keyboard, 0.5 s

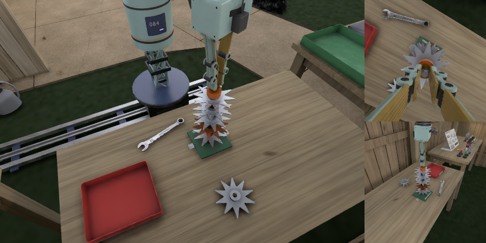R 80 416 483, 1 100 -1, 71 0 70, 18. Camera 741, -3 79 62, 100 4 0

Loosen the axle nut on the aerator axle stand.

> s1 q43 x6
